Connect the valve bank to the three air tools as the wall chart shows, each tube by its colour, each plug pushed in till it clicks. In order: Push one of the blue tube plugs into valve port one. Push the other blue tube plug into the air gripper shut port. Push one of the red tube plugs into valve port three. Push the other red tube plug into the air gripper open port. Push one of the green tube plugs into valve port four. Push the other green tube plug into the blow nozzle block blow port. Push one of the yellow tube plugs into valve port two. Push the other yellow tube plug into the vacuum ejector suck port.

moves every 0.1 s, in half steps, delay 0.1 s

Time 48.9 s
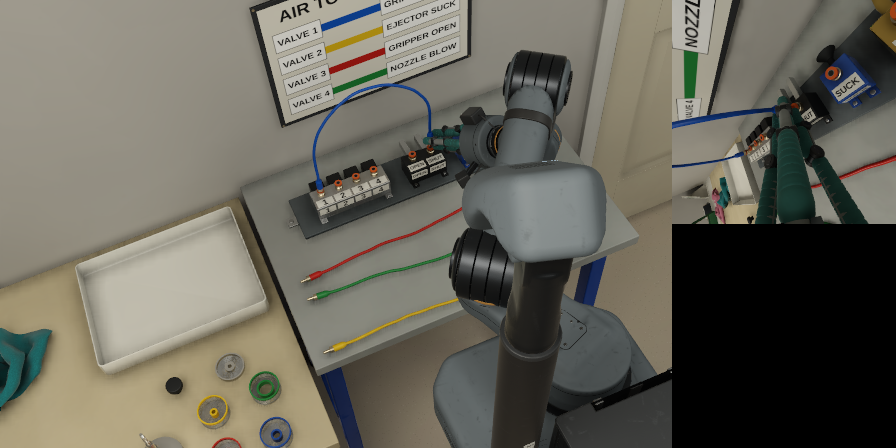C554 R506827530442557558581539543015e543729470

R501514499
R501516499
R501518499
R501516499
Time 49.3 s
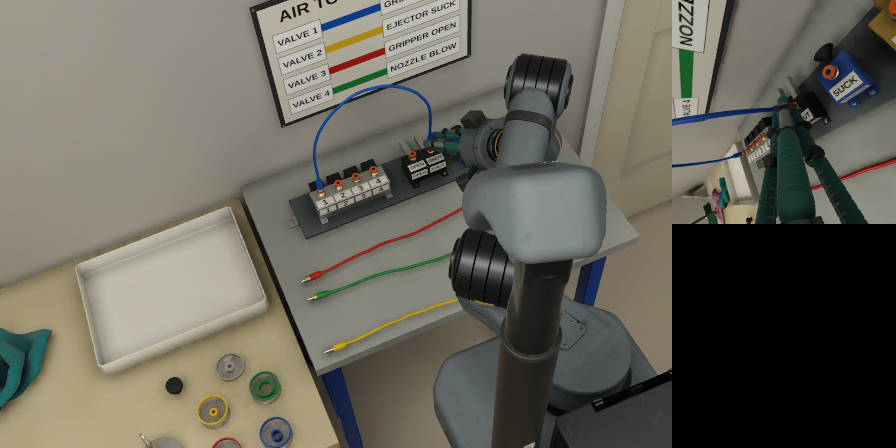C554 R506829530442556559581539543015e543731470

R501520499
R501524499
R503526500
R504524499
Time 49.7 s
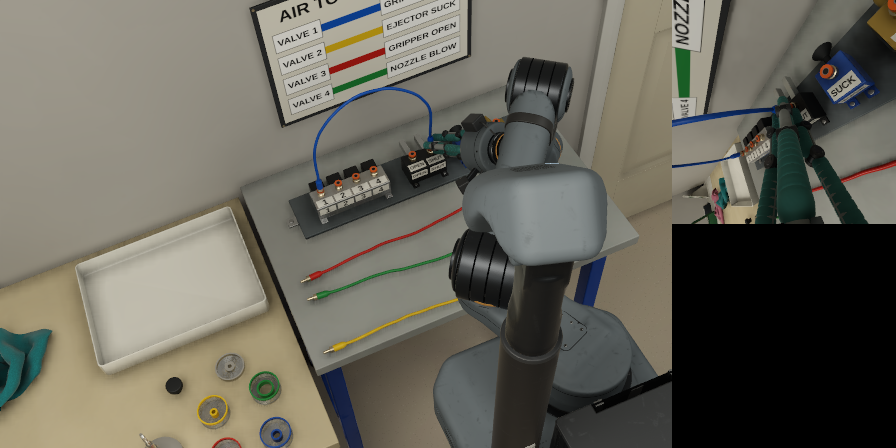C554 R506830530441555559581540543015e543733470

R504530499
R500502503499500499500
hold
hold
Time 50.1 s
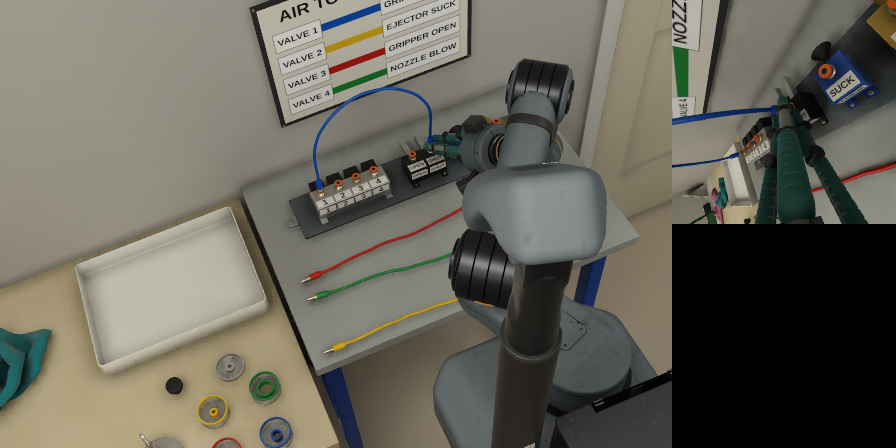C554 R506831530441556558581540543015e543733470

hold
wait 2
R500500500500500500500
hold
hold
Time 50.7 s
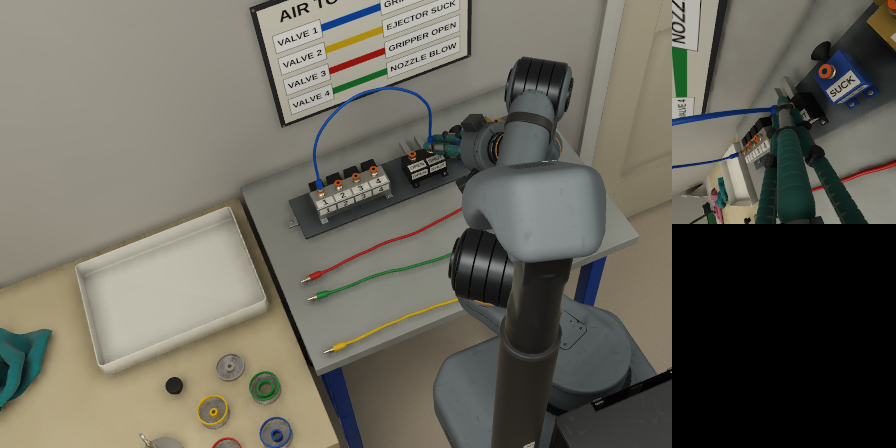C554 R506831530441556558581539543015e543733470

hold
R500500500500500500513
hold
hold
hold
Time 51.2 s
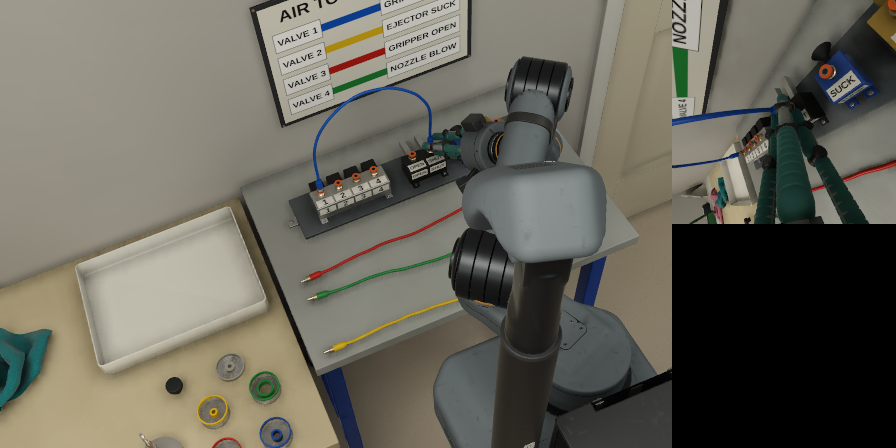C554 R506830530441556558581539543028e543733470

R500500500
R510488487501500501500
R520472472
R522458451499500496500
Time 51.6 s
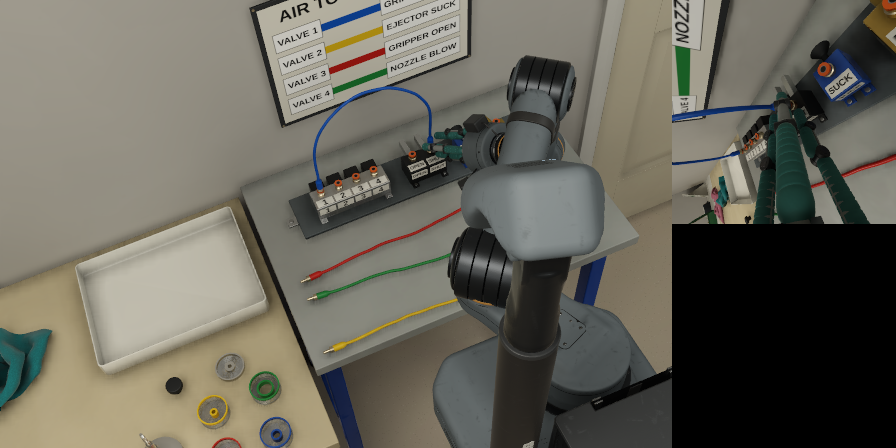C554 R509828527441556559581539543028e545730468

R513452431493500487500
R495458426486500477500
R475468432480500472500
R459478436476498470500
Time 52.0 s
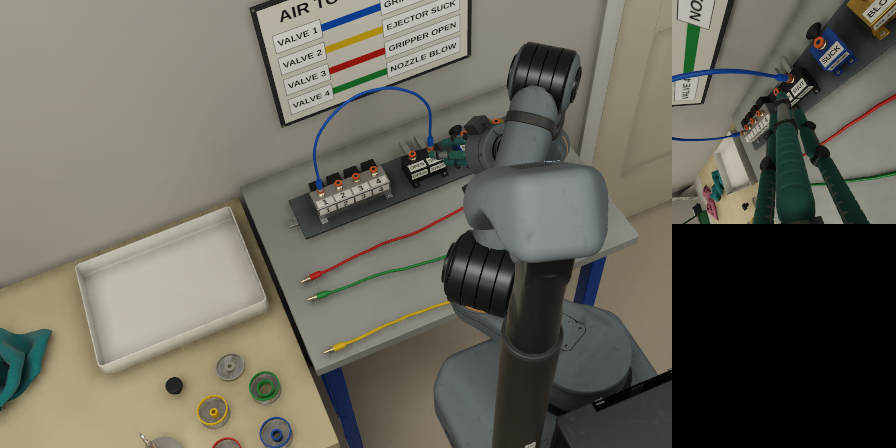C554 R509819514449566555586532540028e542716460

R449486435473496473500
R438490435472494474500
R430494435469492477500
R424500437468492484500
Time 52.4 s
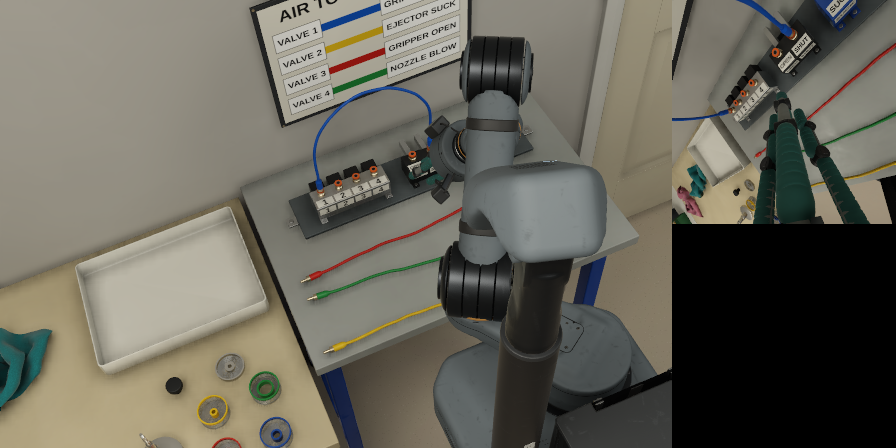C554 R497816499463584539590522538028e524700450

R424506443468490490500
R423512447467488496500e457496520
R420516447466488503500e464512527
R417520447466488508500
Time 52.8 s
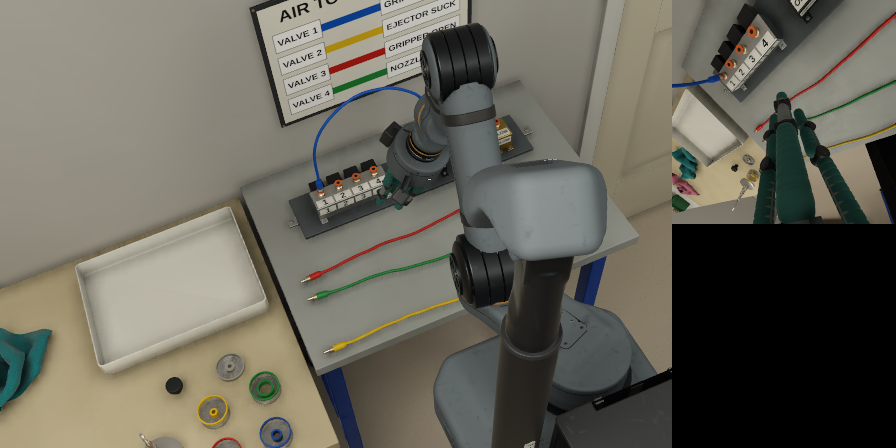C554 R480817488466593515589526539028e511695450

R421524451466488514500
R427526460467490518500
R431528464470490524500
R431534467476492524500
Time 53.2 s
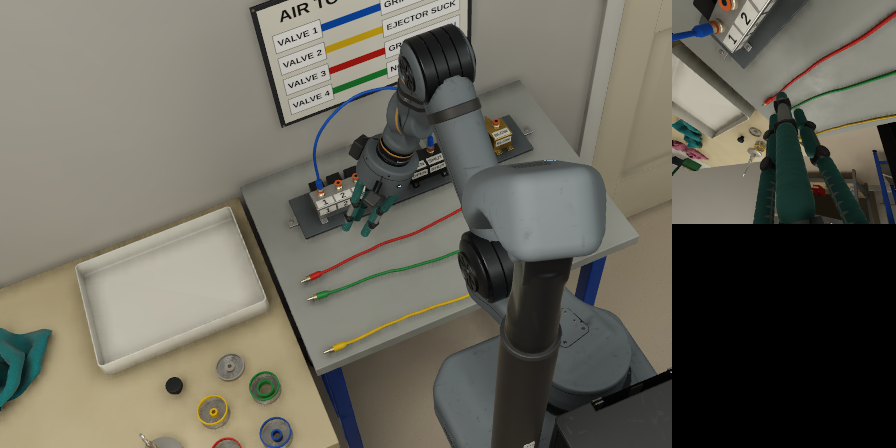C554 R462824476455588486581546537028e504706461

R431544470481494521500
R441546474489496514500
R456542481
R473528490
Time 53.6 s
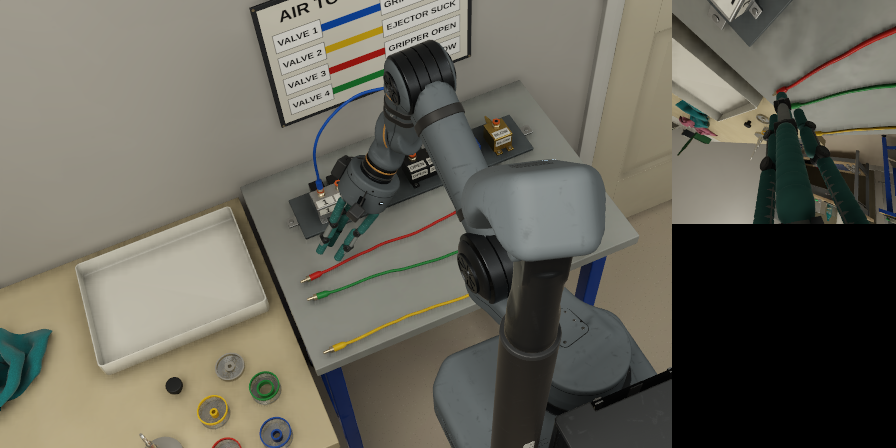C554 R449834471448582476574557535028e497719466

hold
hold
hold
R497504500
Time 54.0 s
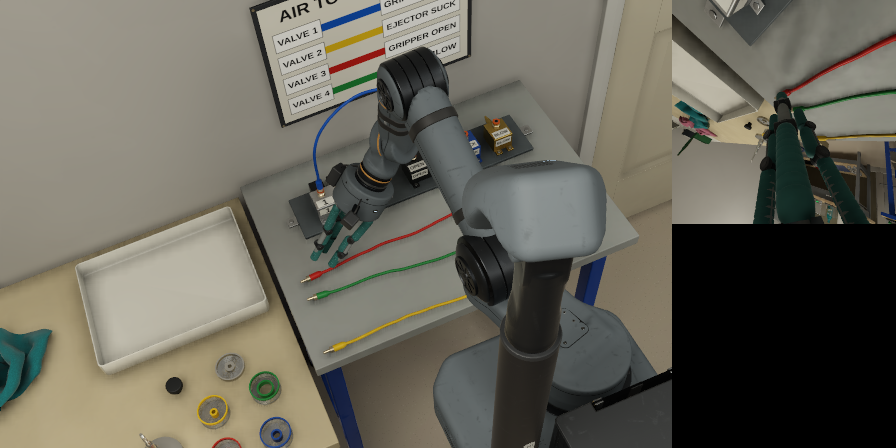C554 R448835470447582477574558535028e496720466

R486518494
R477532489
R476536490499500499500
R480532491
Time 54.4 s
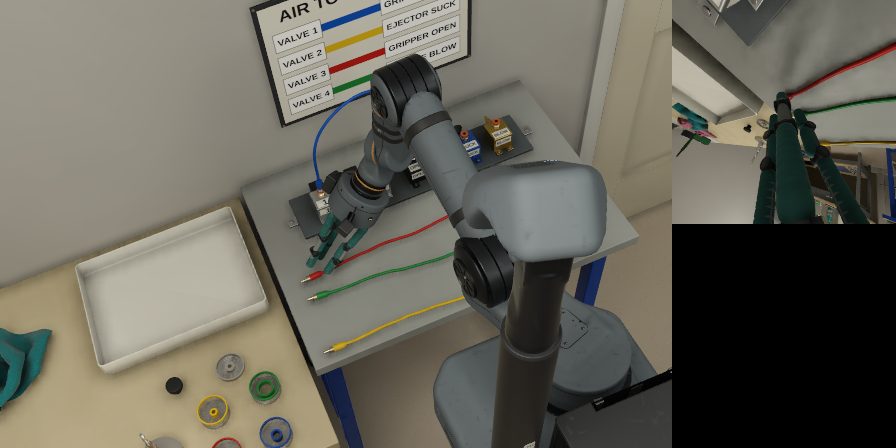C554 R445840469448582476574558534028e493723467

R484524493
R489518494501500501495
R492512497
R494508497500500500500
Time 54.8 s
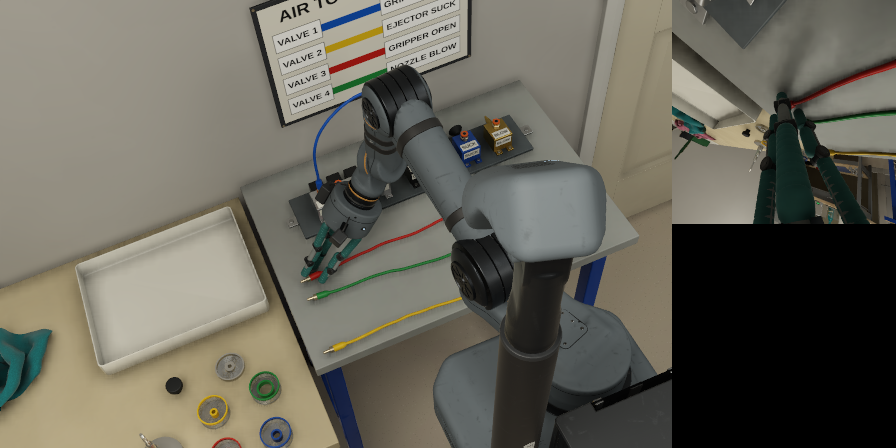C554 R442845467448582476574558534025e490729467

R496504499
hold
hold
R497504497500500500489
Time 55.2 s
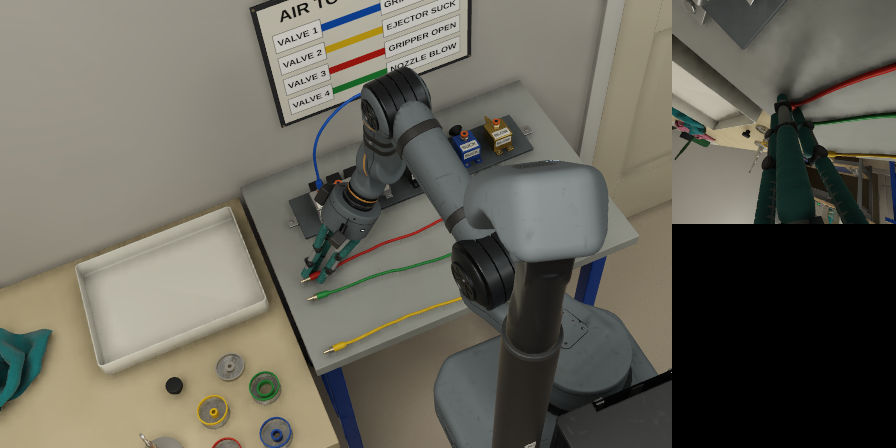C554 R441845467448582476574558534023e489730467

hold
hold
R499502499
hold
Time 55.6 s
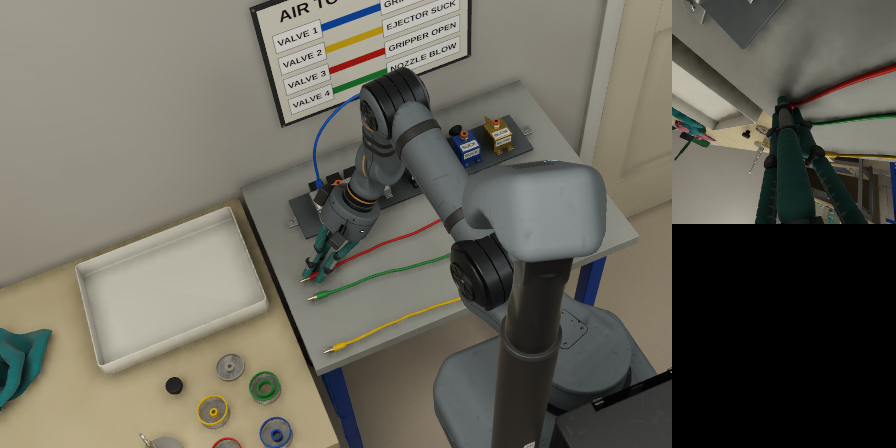C554 R441845467448582476574558534016e489730466

hold
R500502500500498500506
hold
R500502500500500500500
hold
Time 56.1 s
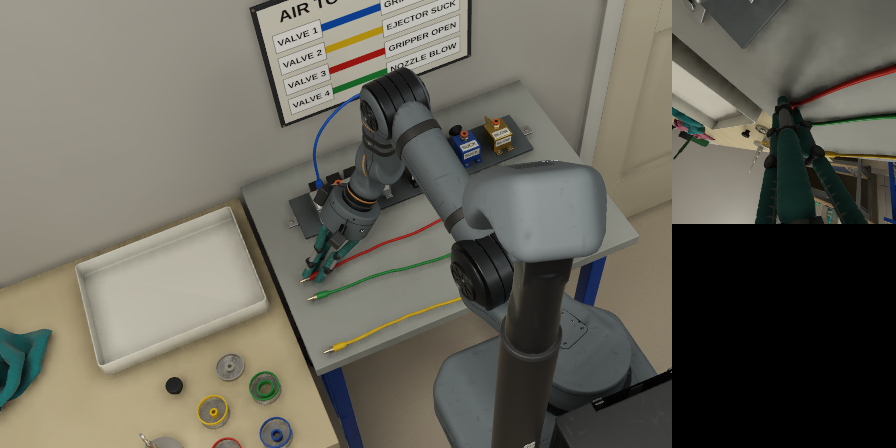C554 R441845467448582476574558535016e489730467

hold
hold
hold
R506470506501498499490
R513440513506496497500
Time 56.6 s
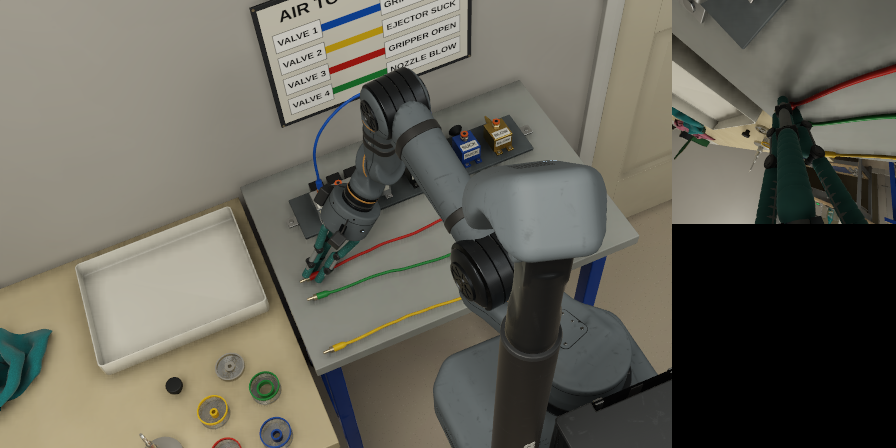C554 R441845467448582476574558535016e489730467

R518434518516492493500
R520448520524486490500
R515462521528482489500
R514470523530480487500
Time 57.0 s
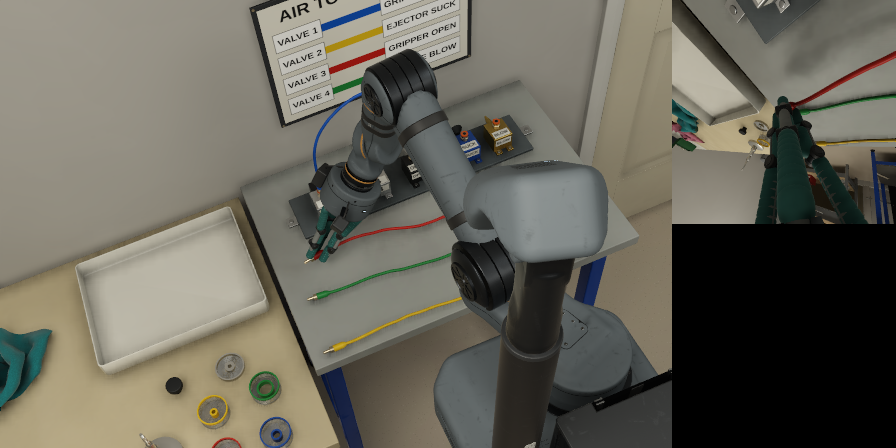C554 R445832471453587484574548548015e491716461

R515472521530480485500
R518474521530480485500
R517476523530480487500
R517478523528482486500
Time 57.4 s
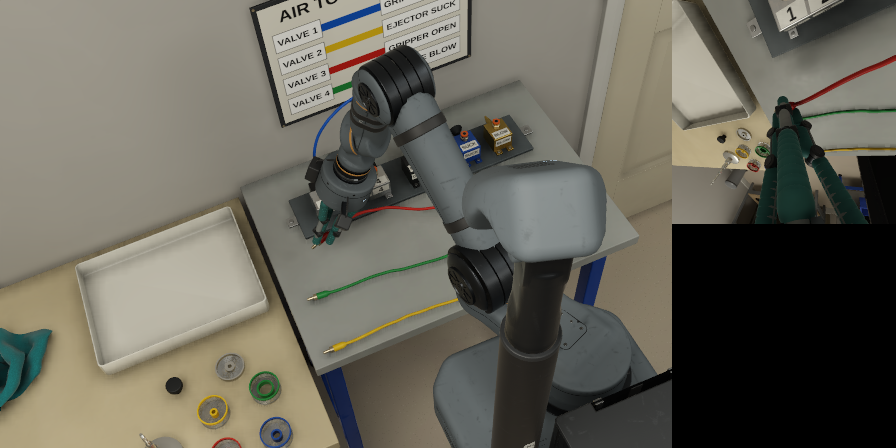C554 R448826476464593499569528567015e490706453

R518480524528482486500
R518482524528480486500
R518484524528480486500
R517486526528480486500
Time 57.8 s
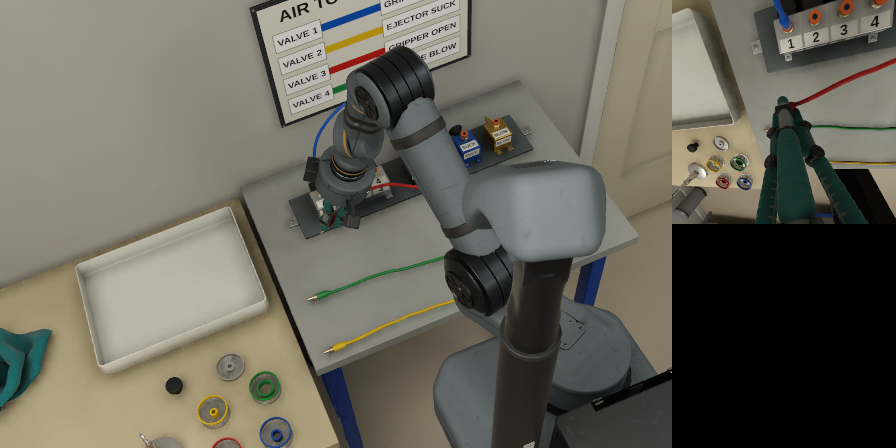C554 R452821482472595515559505580015e490701446

R518488524528480486500
R517490523528482486500e501490490
R518492524528482486500e503494494
R520492526528480486500e499498493
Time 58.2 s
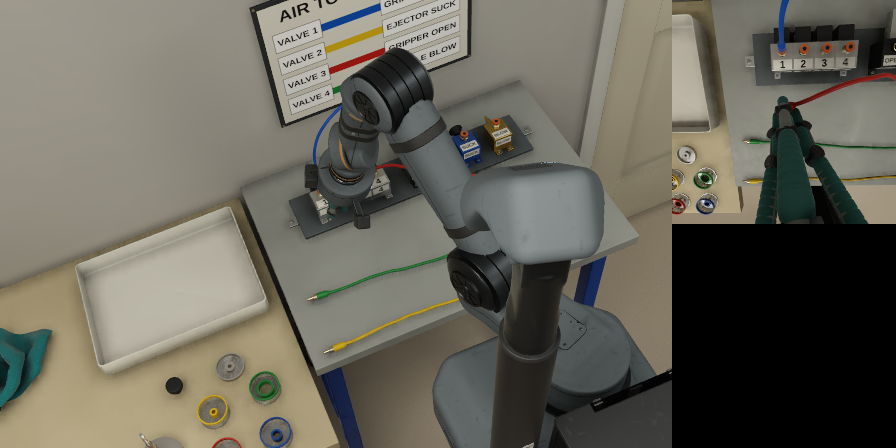C554 R456818488479592533544478587015e489698442

R517492526527480485500e493500493
R515494524527482485500e486504494
R515496524528482483500e483508497
R515496527530482485500
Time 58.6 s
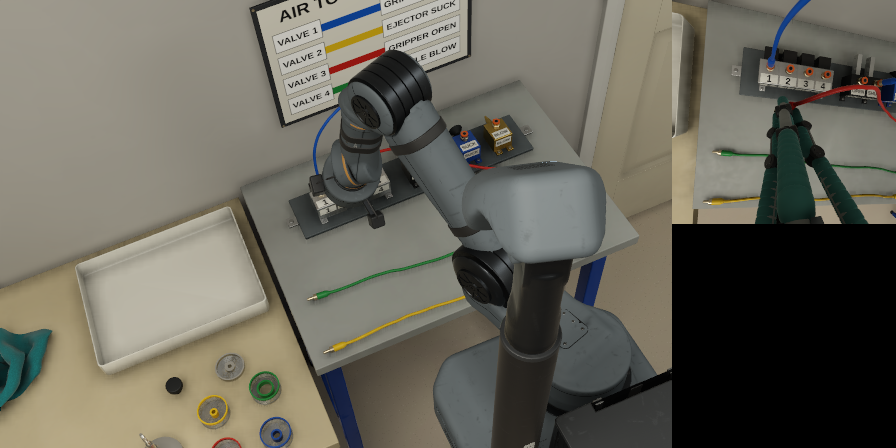C554 R459816493483586547529459586015e488698441

R517498526528484483500
R514500526528484483500
R511502526528484483500
R510504527530484485500
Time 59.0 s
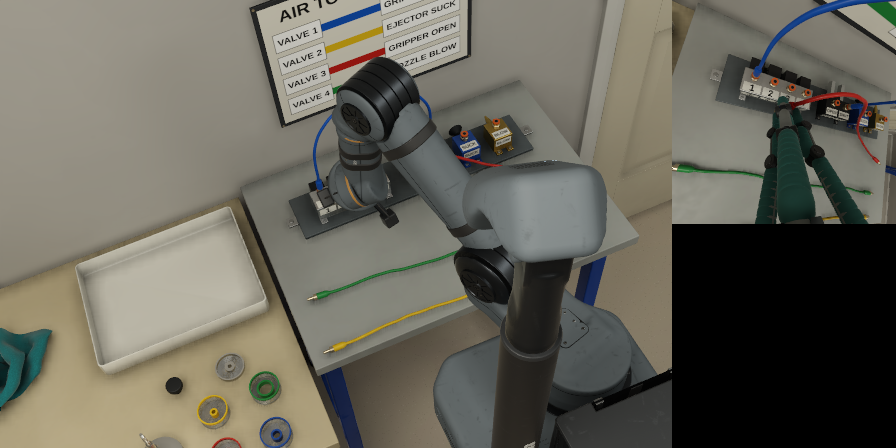C554 R462816499485576563512438578015e484701442

R510506530531484483500
R508510531530484485500
R505514540526488486500
R504518550520492489500
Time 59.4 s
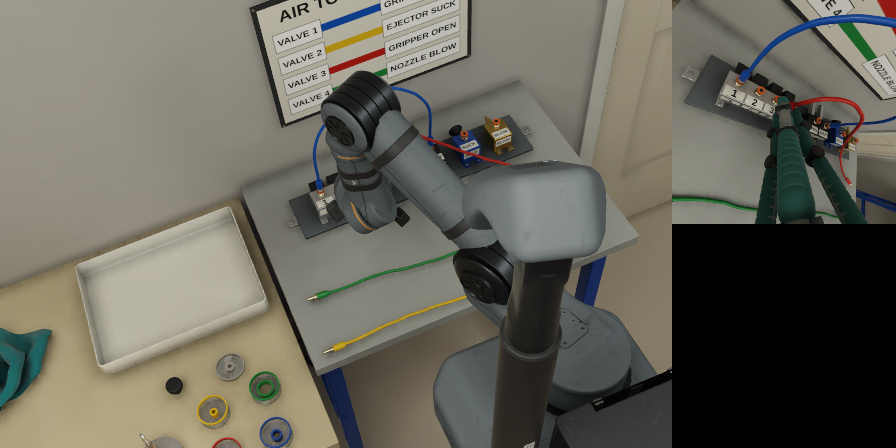C554 R464818505485563576495422563015e477711446

R500520545
R496516533
R497508517500500500500
hold
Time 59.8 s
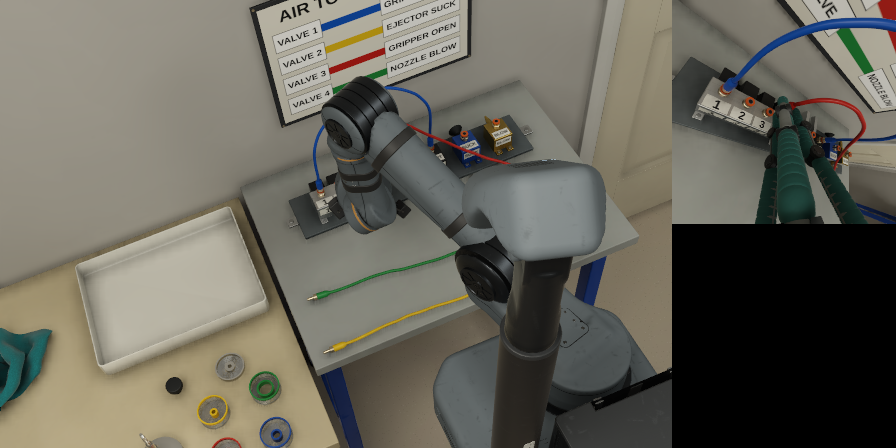C554 R464821514486558580491419558015e476719452

hold
hold
hold
hold
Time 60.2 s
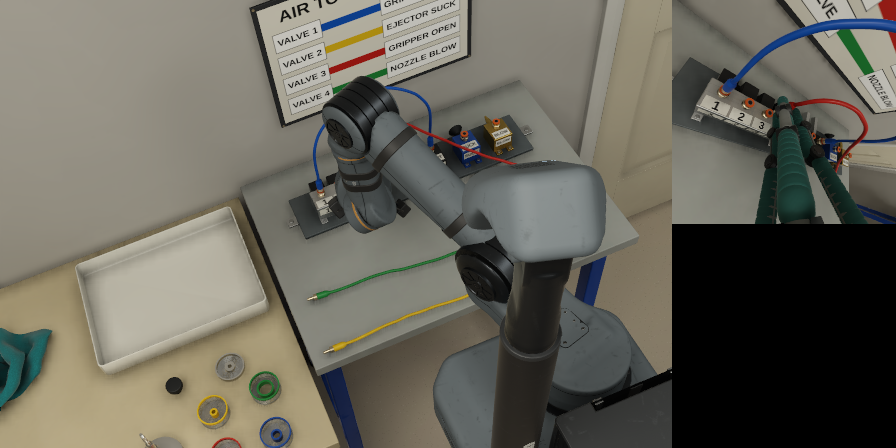C554 R464821514486558580491419557015e477720453

hold
hold
hold
hold
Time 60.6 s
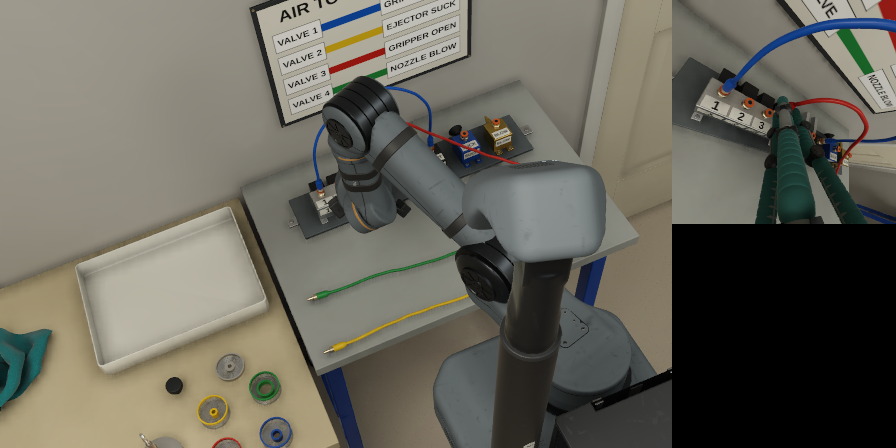C554 R464821514486558580491419557015e477720452

hold
hold
hold
hold
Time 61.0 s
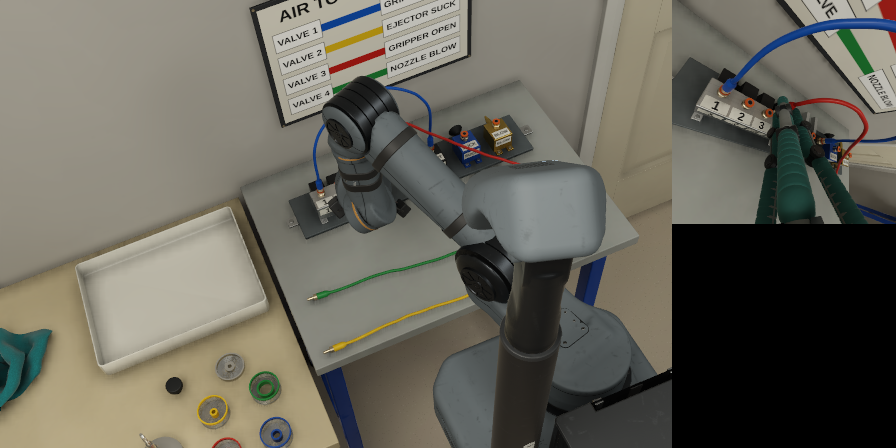C554 R464821514486558580491419557015e477720452

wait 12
R500504500501500499500
R499508499504500499500
R499508499504500499500
R500508497503500497500
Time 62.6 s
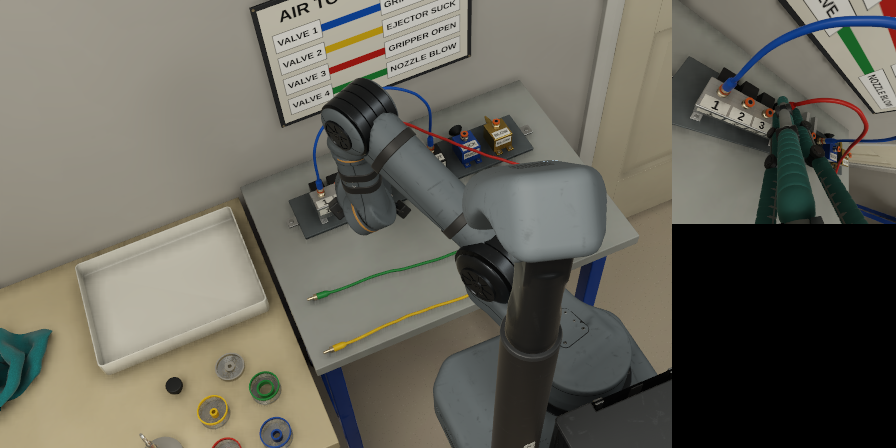C554 R464823514486557581490418556015e475722453

R500508500
R500510500
R500510500
R499510499
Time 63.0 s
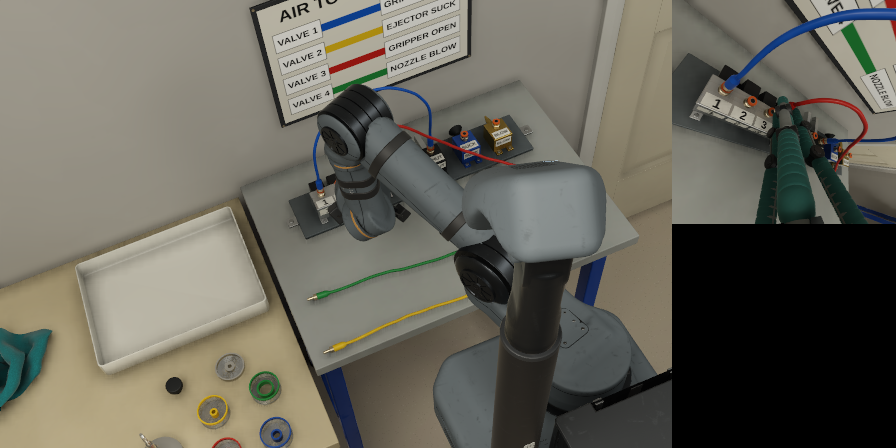C554 R464825514487556582489417555015e474724453

R499510499
R500510500
R500512500
R500514500
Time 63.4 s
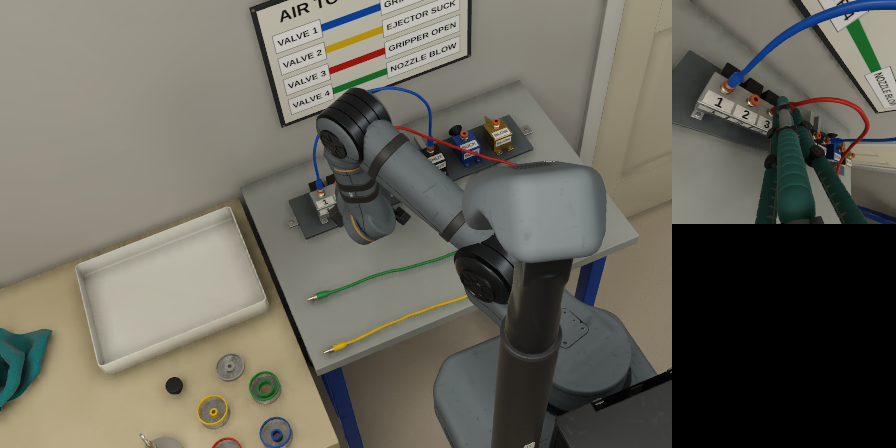C554 R464826514487556582489417555015e473726453

R501516499
R500516497
R500520497
R500522497
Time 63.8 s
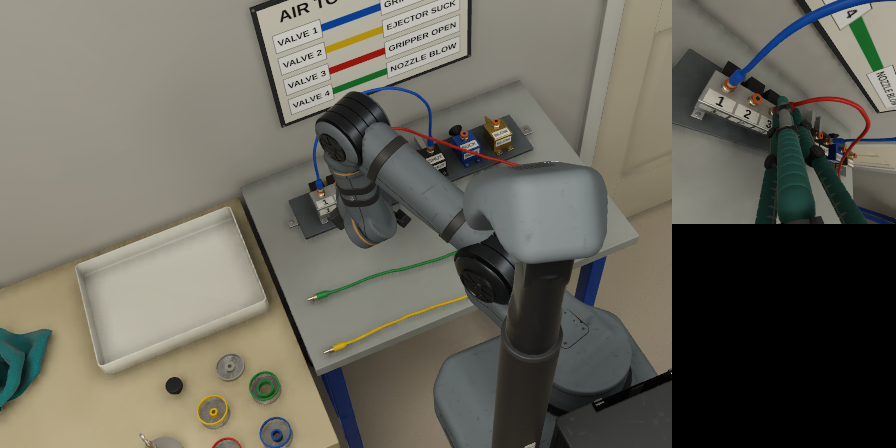C554 R464828514486555583490416554015e472729454

R500526497
R500524497
R501528496
R497504503500500500500
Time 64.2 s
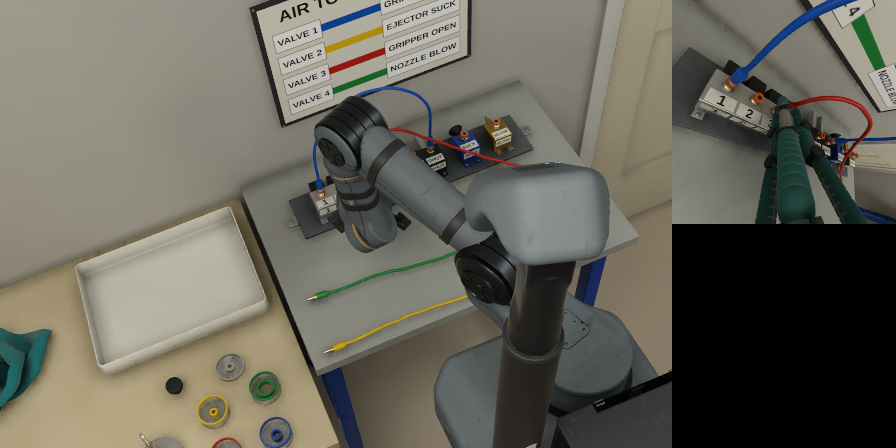C554 R464829514486554583490416553015e472731454

hold
R497500503
hold
hold
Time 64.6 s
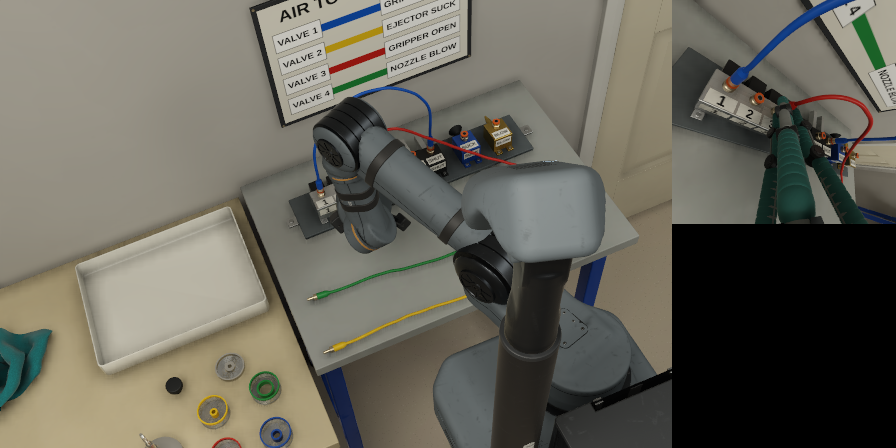C554 R464829514486554583490416553015e472731454

hold
hold
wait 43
R499500501500500500513
hold
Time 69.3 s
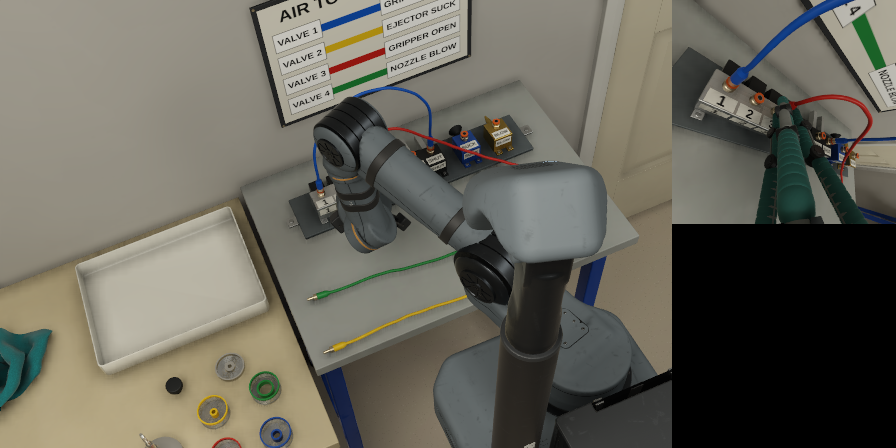C554 R464829514486554583490416553015e472731454

hold
hold
R500500497
R506488483
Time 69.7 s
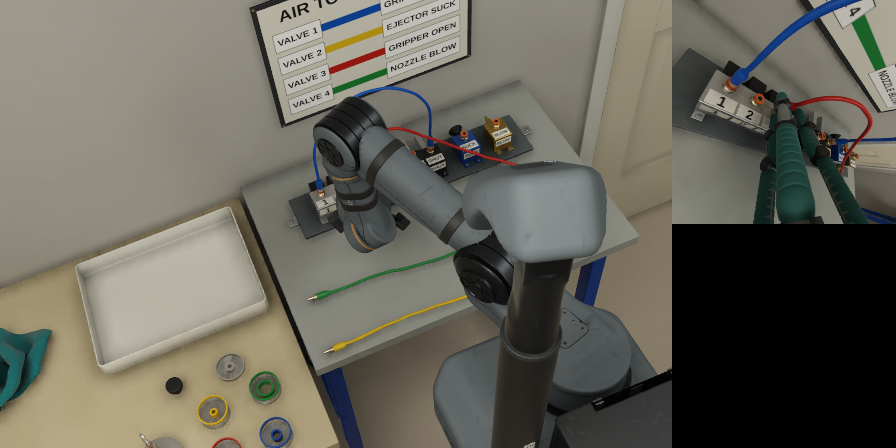C554 R463829514486554583490416553028e472731454

R514474466
R533460456494500503500
R551454455486502506500
R562462469476506510500
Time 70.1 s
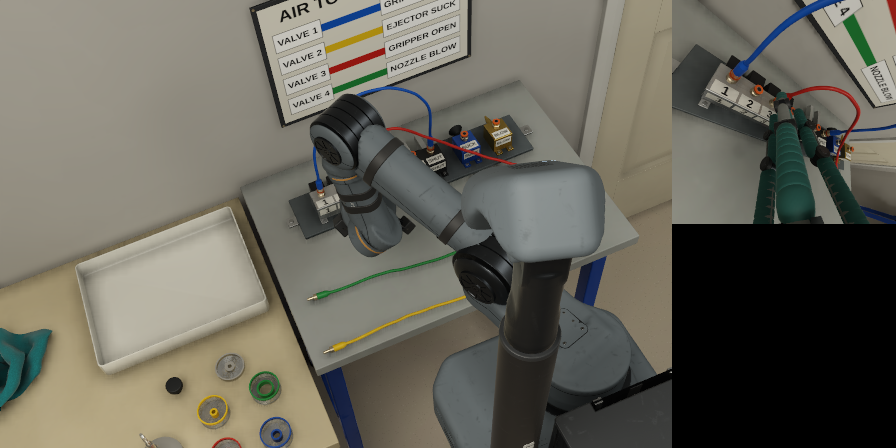C554 R468823506485556581491417556028e475720451

R562476486470508513500
R559484498466510511500
R555488502463510511500
R557490506465512510500
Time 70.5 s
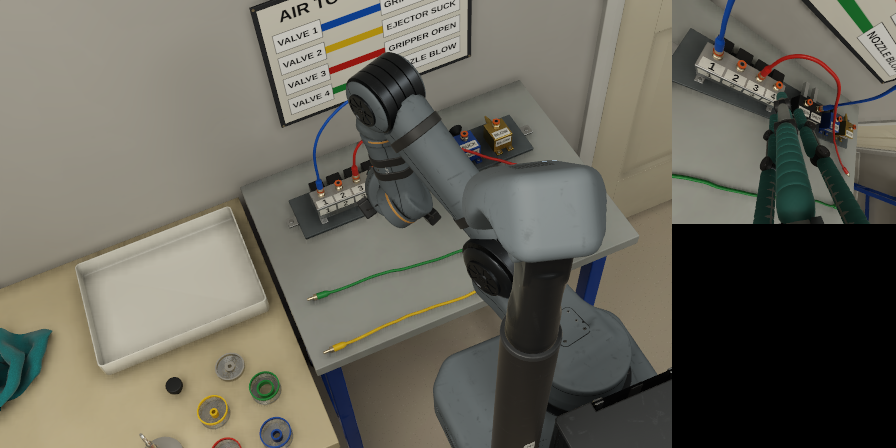C554 R481817503485572568502432573028e495703453

R562492509465514507500
R562494512465514504500
R561496513466514503500
R548498512475512500500
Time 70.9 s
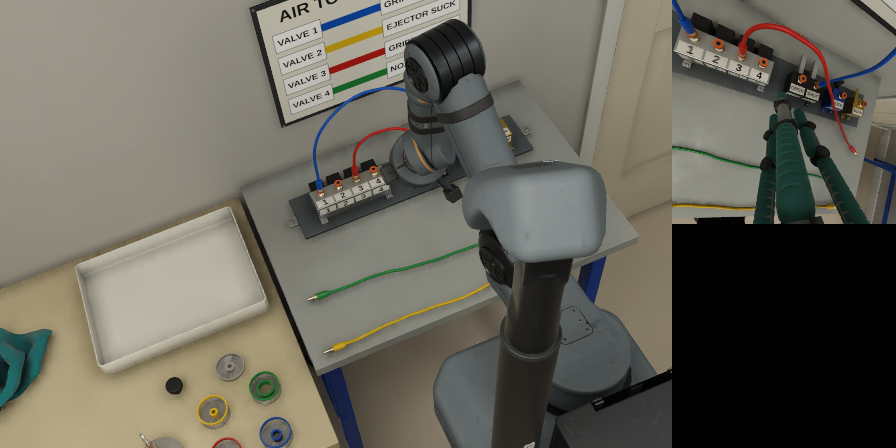C554 R492816505487585551512450586028e509696453

R532498510483510500500
R521500507487508499500
R516500507490506499500
R510500510490506501500
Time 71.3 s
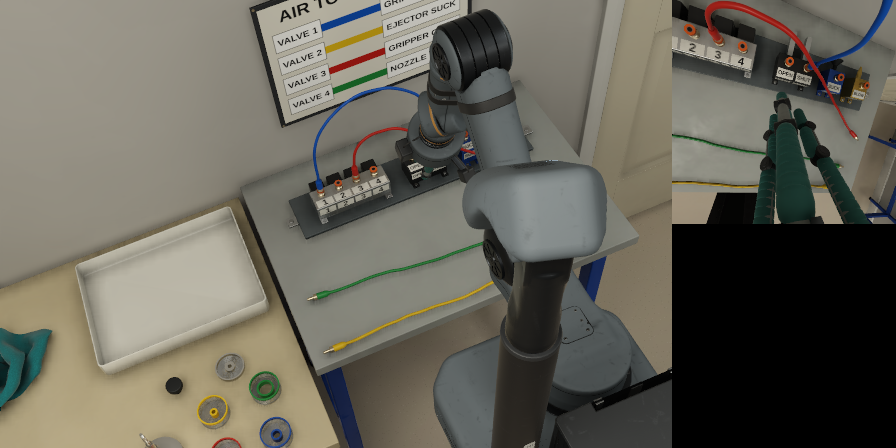C554 R501816507491592538519464591028e516695454

R523500509487508499500
R545502512483514491500
R566506513476520484500
R578508519475524480500
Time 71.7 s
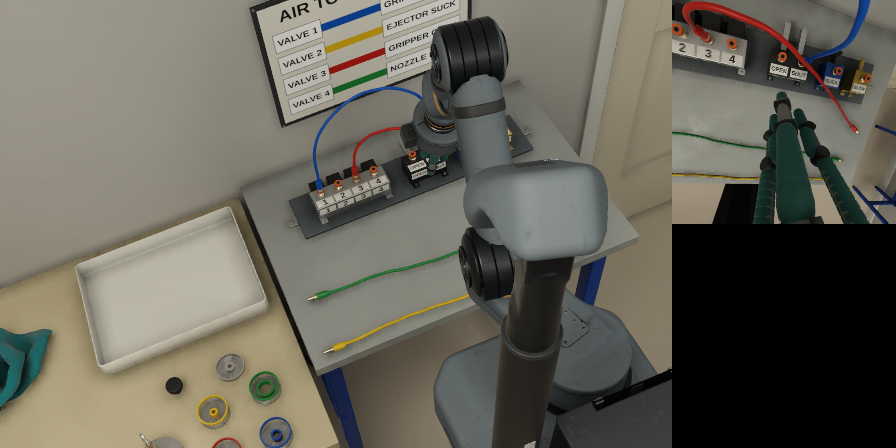C554 R507816510496596527525475593028e515699455

R575510527477526480500
R571512526480526477500
R565512523483524474500
R561512522486522472500
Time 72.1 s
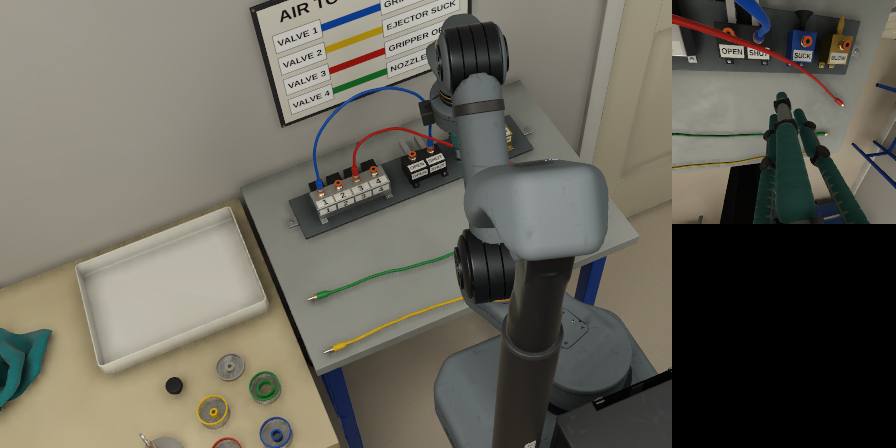C554 R522818514511599511538486591028e517705462

R561516522489522472500
R559518523492520469500
R559520520495520466500
R555522519497518466500
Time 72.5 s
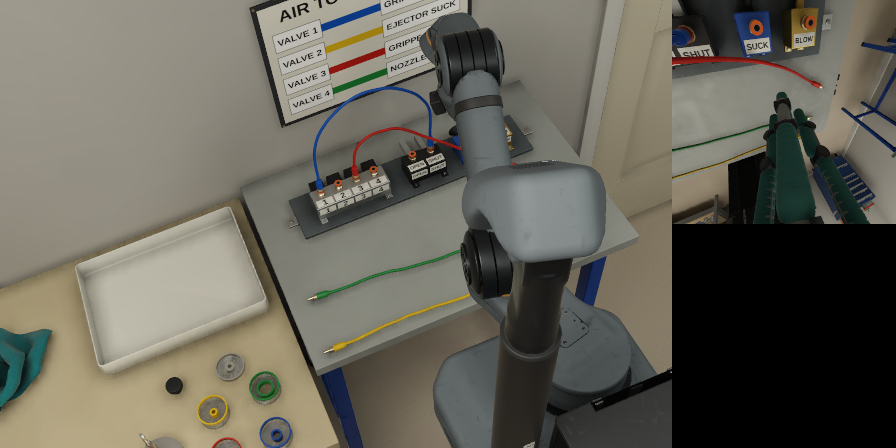C554 R537821519535594496551484585028e516722474

R556526517499516467500
R564538516500512472500
R565548515502508479500
R554546509
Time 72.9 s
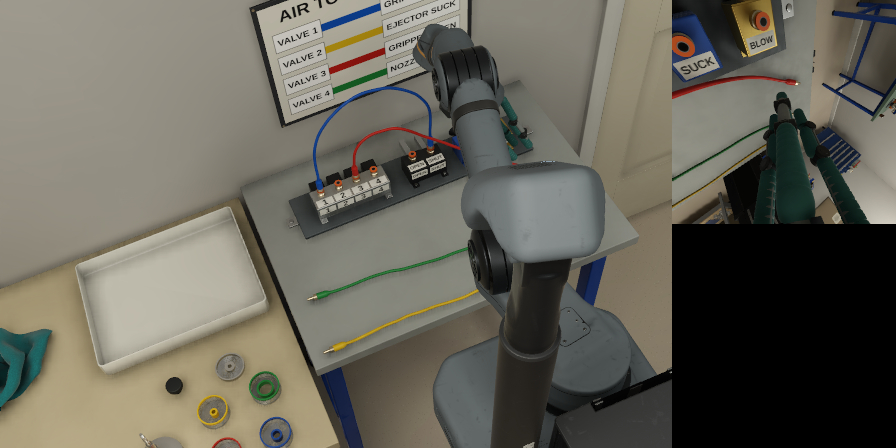C554 R548827522552585490556475579028e517734479

R535536502501500496500
R518520499
hold
hold
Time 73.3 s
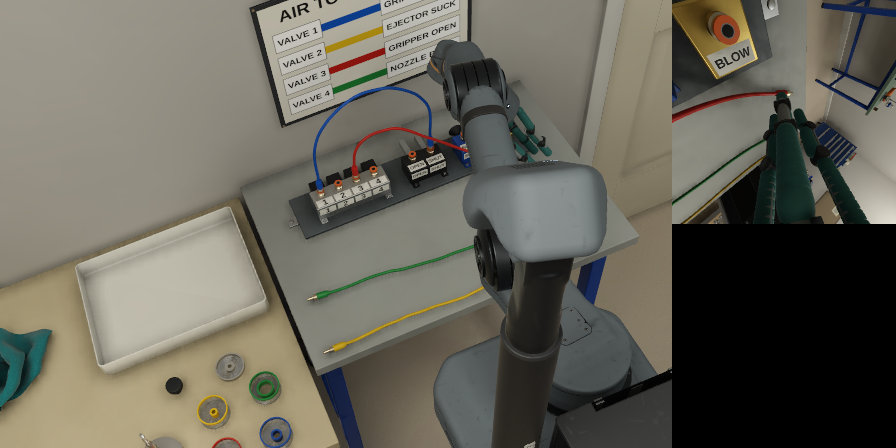C554 R557835523557582489556471578028e520742482

hold
R514518497
R530534496500502503500
R533536496
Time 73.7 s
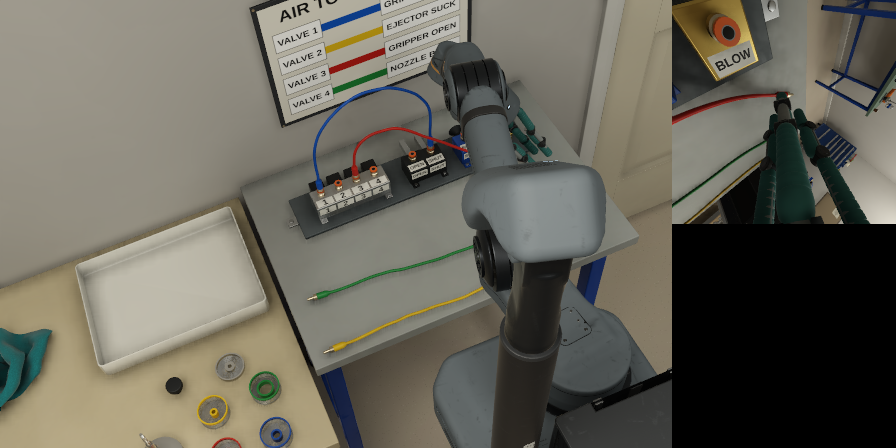C554 R559837522557582489556471578028e523744482

R525530497
R518524496
R514518497500500500495
R510512499
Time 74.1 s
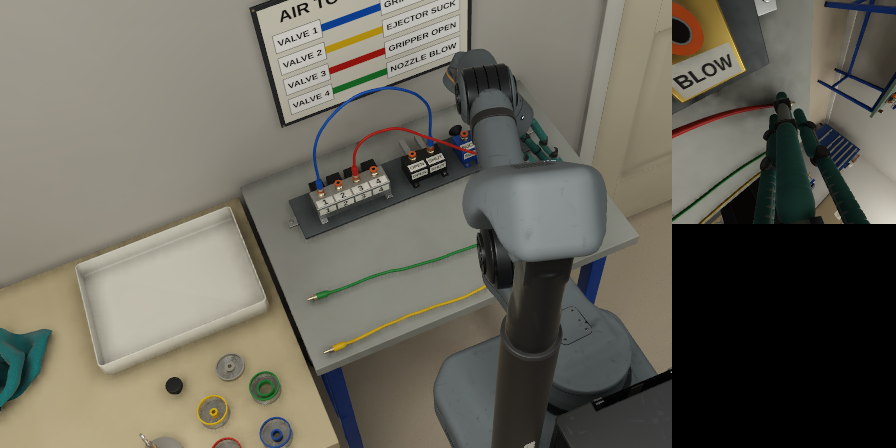C554 R564843522556582489557472577028e525747483

R507510499
hold
hold
hold
